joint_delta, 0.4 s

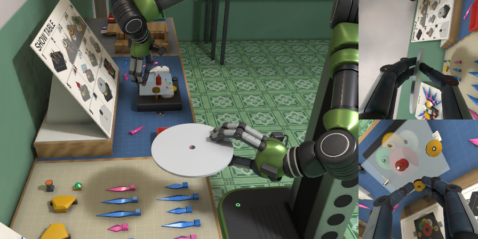R joints -17 26 45 -26 -101 -41, 538 -129 79, 1 0 -100, 50 87 1, 14, tips 0 -16 144, 12 15 146, -12 15 146. L joints 67 -13 77 61 -80 -115, 384 336 177, 88 -45 17, 15 -8 -98, 0, tips 0 9 144, 12 -7 146, -12 -6 146. Torso joints 825. Base. Camera 528 928 625, -9 -83 -56, -100 9 2

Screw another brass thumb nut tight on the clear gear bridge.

R546563394709443826486t500521490i500484494m500483493 L500500500501500499500t500475486i500528482m500522488 B500500500
